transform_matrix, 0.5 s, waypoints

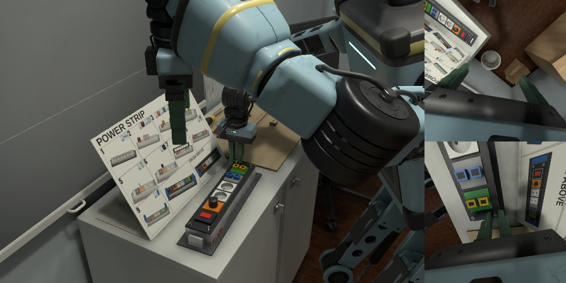R 392 -215 67, 0 1 -100, 91 -41 0, 14. L 509 263 459, 0 0 -100, 0 100 0, 110. Base. Camera 457 838 753, 1 -86 -51, -100 1 -2
right matrix: 0.405 0.914 0.002 0.392 0.914 -0.405 0.005 -0.215 0.006 0.000 -1.000 0.067; gripper: 0.014
left matrix: -1.000 0.000 0.003 0.509 0.000 1.000 -0.004 0.263 -0.003 -0.004 -1.000 0.459; gripper: 0.110
base: 0.000 0.000 0.000

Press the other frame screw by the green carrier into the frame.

right matrix: 0.406 0.914 0.003 0.392 0.914 -0.406 0.006 -0.215 0.006 0.000 -1.000 0.066; gripper: 0.009
